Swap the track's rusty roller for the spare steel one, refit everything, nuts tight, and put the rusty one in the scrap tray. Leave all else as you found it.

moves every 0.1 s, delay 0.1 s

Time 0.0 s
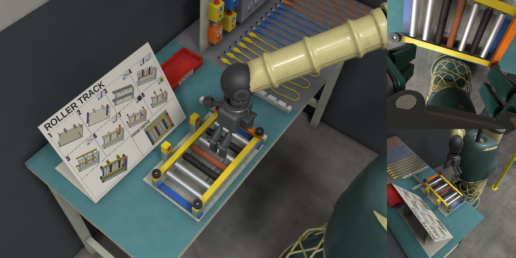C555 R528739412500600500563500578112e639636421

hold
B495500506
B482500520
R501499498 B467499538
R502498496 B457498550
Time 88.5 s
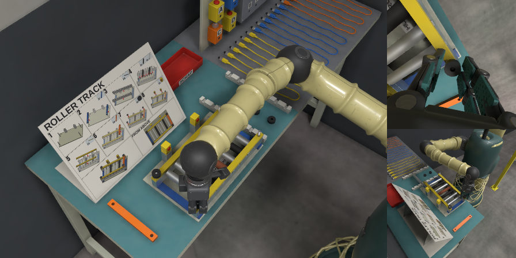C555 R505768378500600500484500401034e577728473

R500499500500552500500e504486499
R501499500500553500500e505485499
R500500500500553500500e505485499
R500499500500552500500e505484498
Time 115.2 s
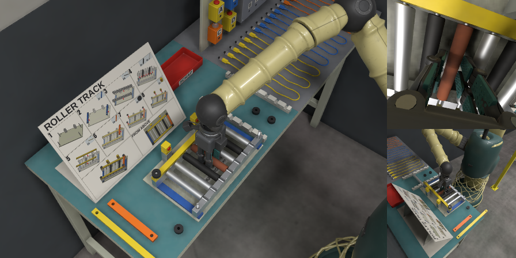C555 R514776420500600500562500578022e611688484

hold
hold
hold
R499494500496500495500
R500490500492500491500
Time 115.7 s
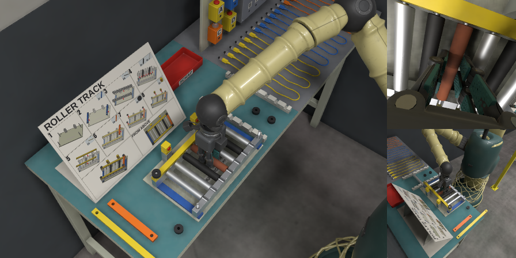C555 R514776420501600499562500578022e611689484

R504491497493500492500
R508493493496500495500
R509490491e502499501
R508485493e504496500
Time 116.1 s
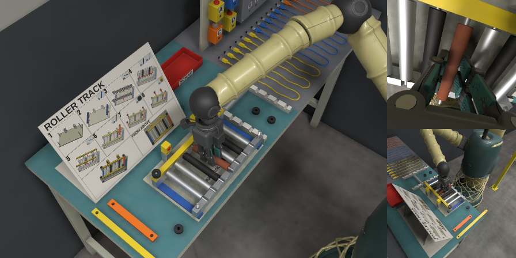C555 R516772418511599491562500578022e610691486

R504475497502500503500e510486496
R502466500505499506500e514480494
R501469513506492508500
R502478528506485508500
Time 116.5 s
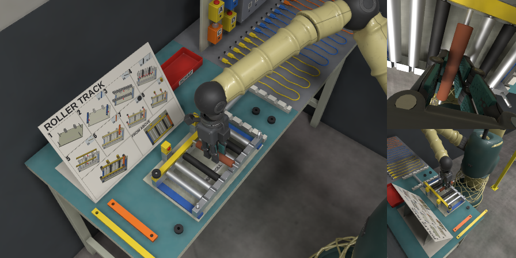C555 R518761418506600495561500579022e616684485

R503489543503478505500e522508523
R504495552501472502500e520520531
R504500556501470500500e519524532
R504500556501470500500e518523529
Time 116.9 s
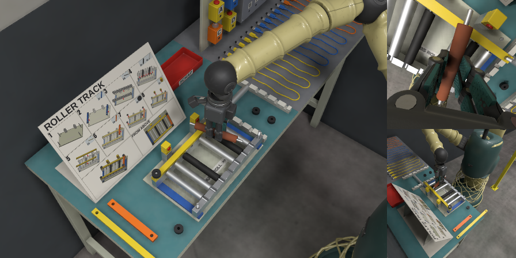C555 R519757437499600500528501596022e626691497

R504500554501469499500e518523526
R504500555501469499500e517522523
R504500556501470500500e518521521
R505499555500470500500e517519519
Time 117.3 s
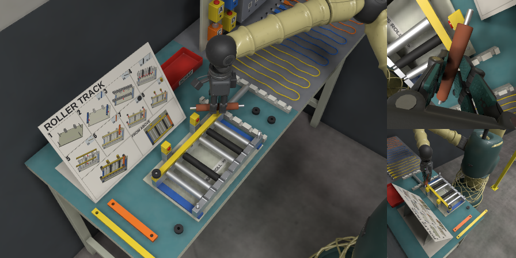C555 R520757462500600500482500598022e634701508

R505500554500469500500e517519518
R504500555501469500500e514517515
R504502555501470500500e512517513
R504505551501472500500e511517512
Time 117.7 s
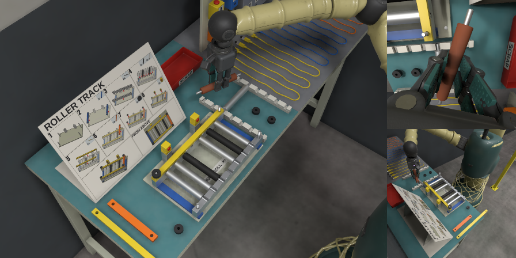C555 R522757486500600499440501580022e640709515

R502521535501480500500e507518511
R501537516501490500500e503518509
R500541504e501516507
R500533500e500513505
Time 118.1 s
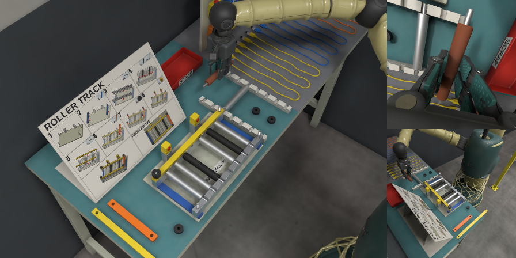C555 R523769499500600500422500563022e642717519

R500518499
hold
hold
hold
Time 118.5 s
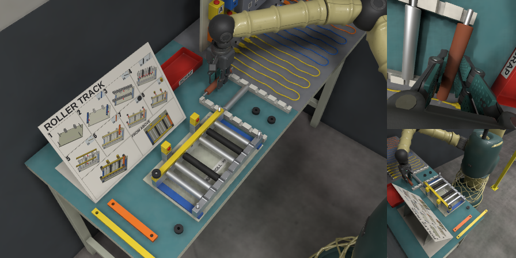C555 R523776499500600500422500563022e642718520

R499509498
R499518497
R500519498
R500513499
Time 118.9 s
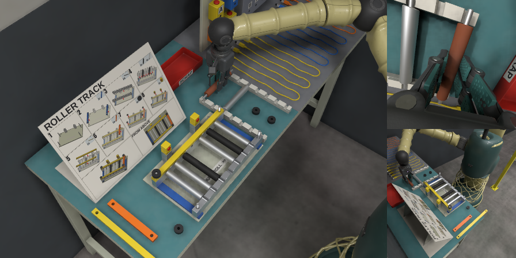C555 R523781498500600500422500563022e642720520

R500506499
hold
hold
R500500500500500500514
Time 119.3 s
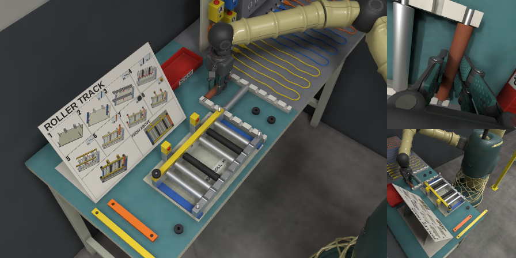C555 R523783498500600500422500563022e642721520

hold
hold
hold
R500498499
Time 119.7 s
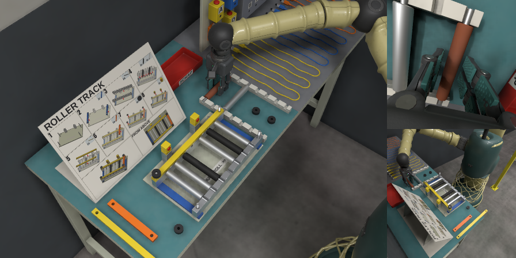C555 R523783499500600500422500563036e642721520

R501487499e501498500
R502476498e501493498
R509472492e508490499
R518476484500500500504e514490501
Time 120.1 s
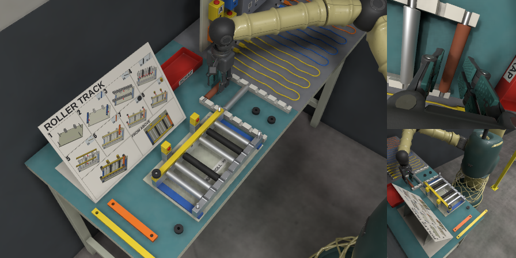C555 R525775497500600500422500563036e643718520

R525485479e520493503
R529495476e521498505
R525499479
R519499484500500499497
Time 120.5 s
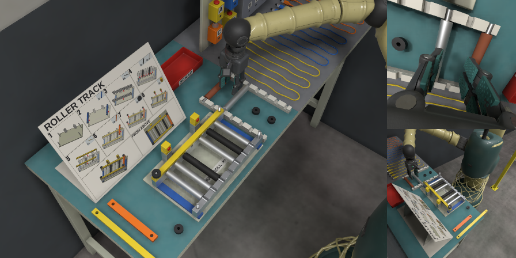C555 R536771488499600500422499563040e652716522

R510500491
R503500496
hold
hold
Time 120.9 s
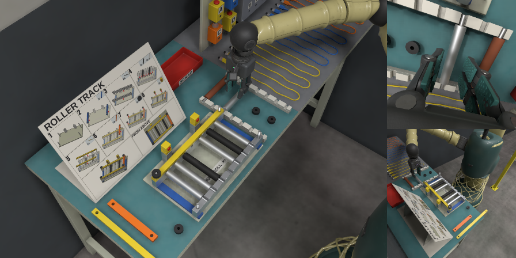C555 R539771486500600500422500563037e654716522

hold
hold
R501511500500500500496
R501522500500499500500
R500525500e500511504
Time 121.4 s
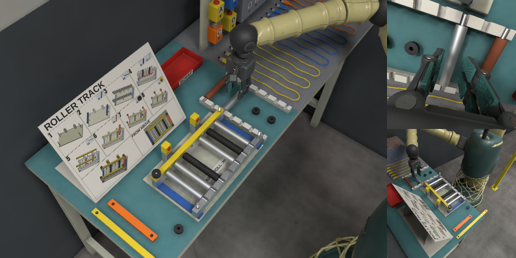C555 R539776486500600500422500562033e654717523

R500521500e499511504
R501514500
R500507500
R500503499
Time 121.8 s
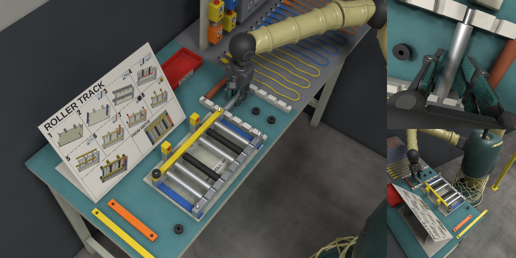C555 R539783486500600500422500562033e653720524

hold
hold
R500499500500500500479
hold
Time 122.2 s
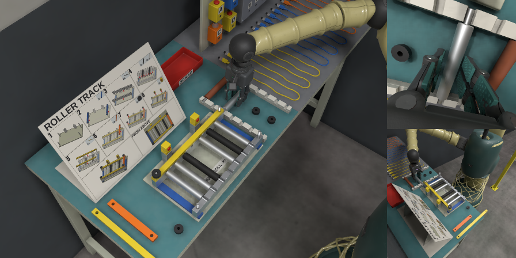C555 R539783486500600500422500562030e653720524

hold
hold
hold
hold
R500484499
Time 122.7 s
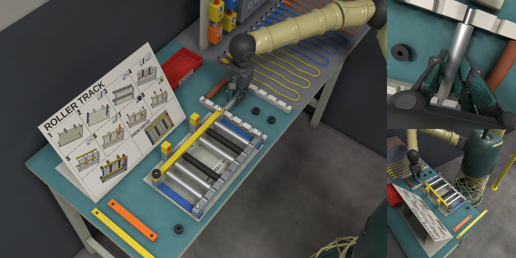C555 R539783486500600500422500562022e653720524

R500467499
R500456499e502486495
R500455497500501500500e500486494
R497458491500506500500e495482491
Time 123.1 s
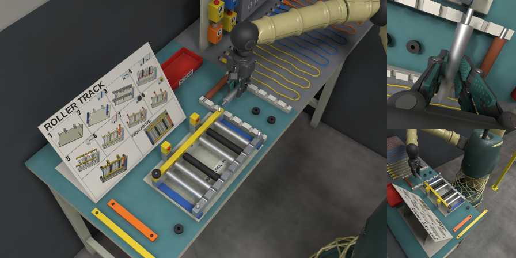C555 R539767486500600500422500563022e654714522

R494464480500512499500e489480489
R489478466500521498500e481480486
R485493455499528498500e475480483
R484500450499531498500e473480481
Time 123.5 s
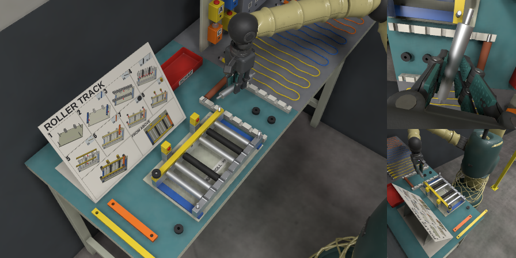C555 R535757473502600499444502583022e647706516

R485499450499532498500e473480480
R485499450499532498500e473480478
R485499450499532498500e473479476
R485499450499532498500e473479474
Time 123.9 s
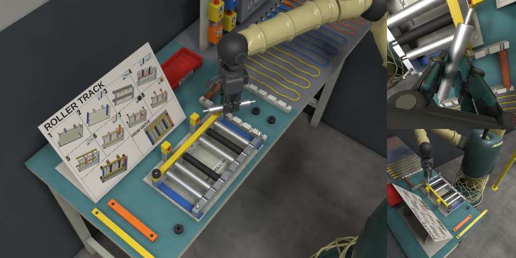C555 R528757451504600497489503599022e634696506

R485499450500532498500e472479471
R484499450500532497500e472480469
R484500450500532497500e473480467
R485503452500531497500e474482467
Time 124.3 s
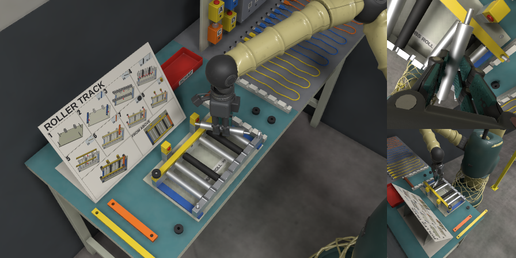C555 R522757429507600495537502593022e622687492

R487508457499528496500e475488470
R492520472498518496500e479501484
R496531489497508496500e484513499
R499532499497502497500e489515505
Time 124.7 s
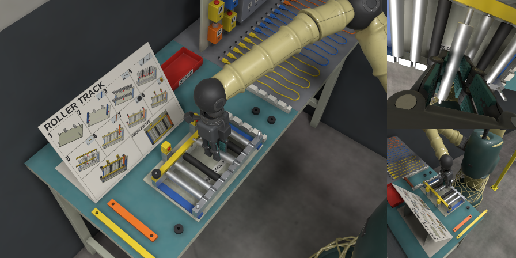C555 R518765416512599492562499578022e612686484

R500525501e494511505
R501512499
hold
hold
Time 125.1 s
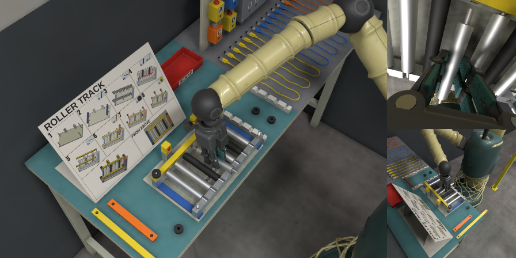C555 R518772416513599490562500578022e611689485

hold
R498500502
R496500504501501501500
R495500504
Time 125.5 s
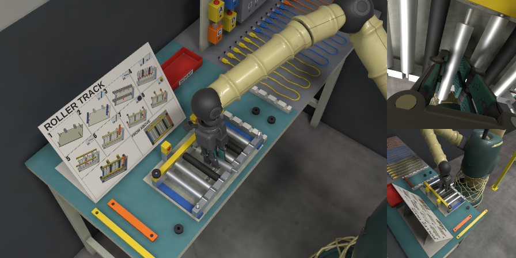C555 R517773417512599490562500578022e610689485

R496500503
R497500503
hold
R500499500
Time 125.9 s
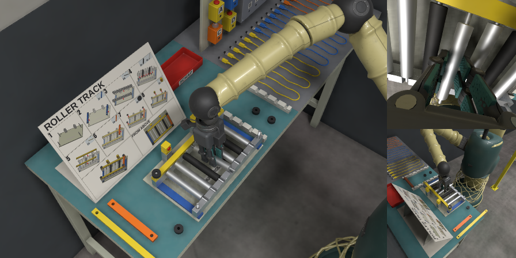C555 R516773418512599491562500578022e610690485

hold
R500499500
R497500503501500501500
R494501505501500502500
R495503504503500504500
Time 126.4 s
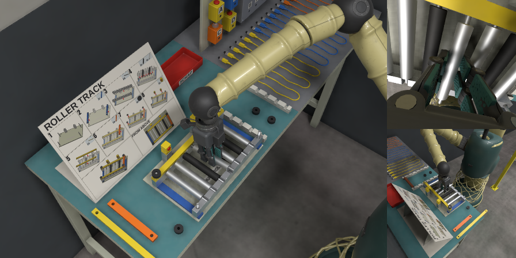C555 R515773419510599491562500578022e610689484

R498505502505500505500
R500506500506501507500e504494498
R500507499505501507500e504494498
R501504499503500504500
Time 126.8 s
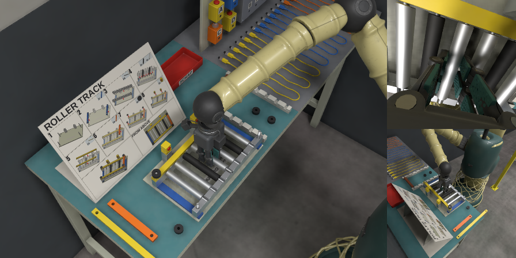C555 R514776420501600499563500578022e612687483

R501501499
hold
hold
R500500500500500500514
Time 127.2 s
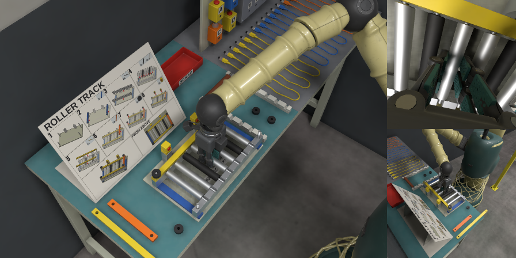C555 R514776420500600500562500578022e612686483

R500500500500500500505
hold
hold
hold
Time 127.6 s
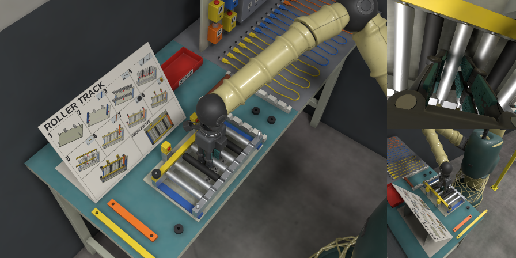C555 R514776420500600500562500578027e612686483

hold
R500496499
R500489499
R500478499
R499467498e506490496
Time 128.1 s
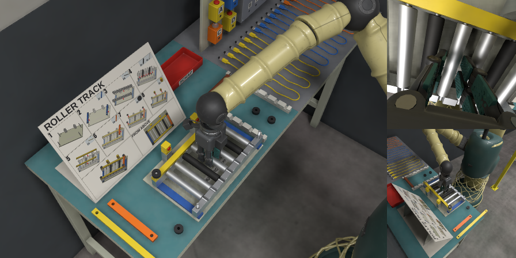C555 R514772420500600500563500578027e613684482

R492464490500500500505e499491490
R482469478e487492479
R474481466501500500503e475495470
R469491460e468500465
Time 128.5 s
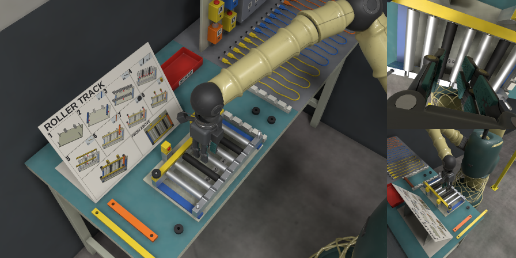C555 R507758411500600500563500578031e608681474

R466499458500500500500e465504463
R465501458e465506462
R466500457500500501504e466507461
R467500457e468509460
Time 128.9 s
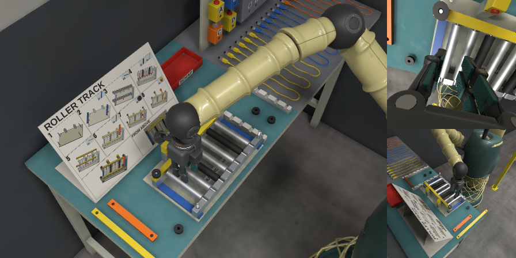C555 R492758393501600500563500578034e593683457

R466501458e469512459
R466501458e470513457
R466501458500500500503e471516455
R466500457e472518453
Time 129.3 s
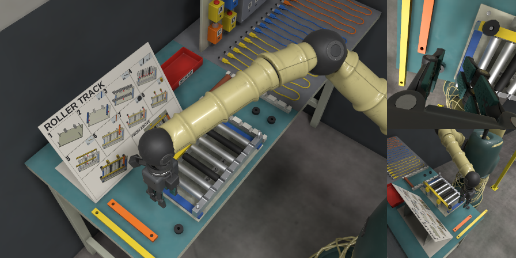C555 R478758375501600500563499578038e580689438

R466501458e473521451
R466501458e475523449
R471505464e479524455
R480513475
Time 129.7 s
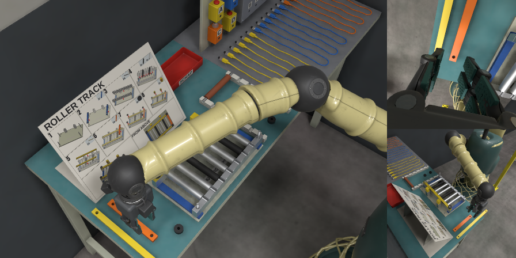C555 R464759357501600500563499578038e568699416

R489515487500500502505
R495507496
hold
hold
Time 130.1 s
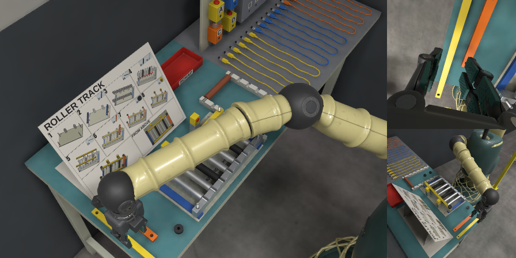C555 R461762353500600500563500578043e566703412

R500501500500500500497
hold
hold
hold
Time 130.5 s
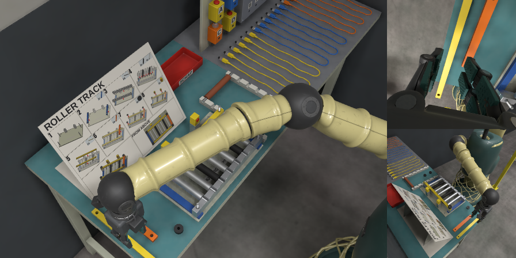C555 R461763353500600500563500578040e566703412

hold
hold
R500499501
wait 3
R500514500500500500496
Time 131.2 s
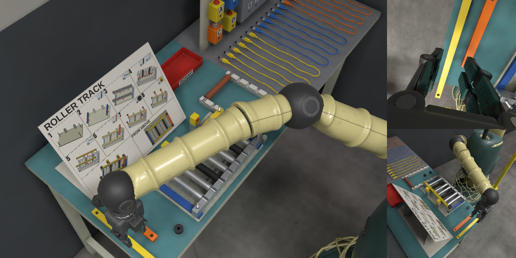C555 R461762354500600500563500578039e566703412

R500529500500500500491
R499538500e494514507
R499538500e494515507
R500534500e495513505
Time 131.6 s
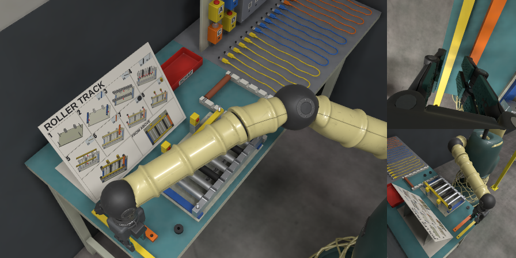C555 R461777354500600500563500578031e564708415

R500526500e496509504
R501516499
R501508500
R500503500
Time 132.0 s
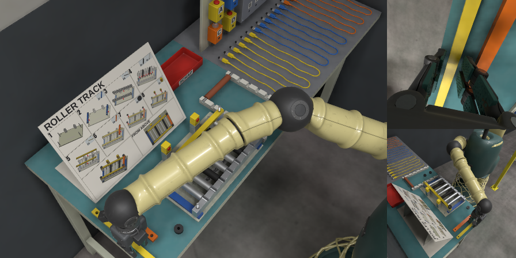C555 R461785354500600500563500578031e563711416

hold
R500500499500500500478
hold
hold
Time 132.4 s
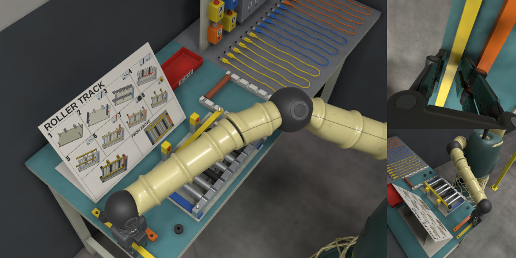C555 R461786354500600500563500578018e563711416

hold
hold
hold
R500483500
R500466500
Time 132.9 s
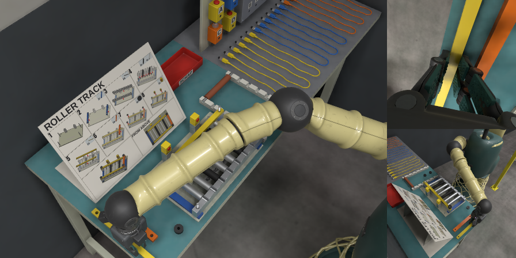C555 R460783354500600500563500578017e563710415

R501455500e506486495
R502454501500499500500e506487496
R505456505500496500500
R513459510500492500500
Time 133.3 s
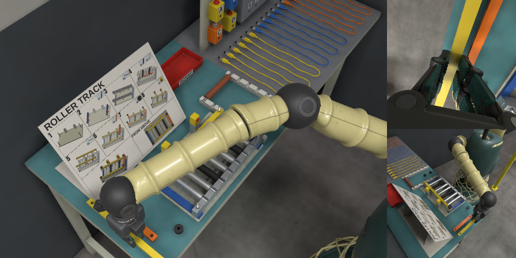C555 R461764355500600500561500580017e567703414

R525473519500484500500
R535488528500477499500e520479549
R540496532500474499500e522484557
R541498533500473499500e524488556
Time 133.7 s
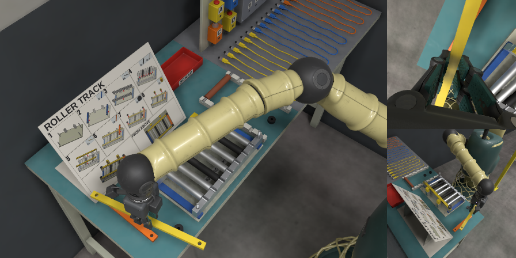C555 R475757365499600500533500594017e575693433

R542499532500473499500e525491553
R541500532500473499500e525494551
R541500533500473499500e526497549
R541500533500474499500e526501548
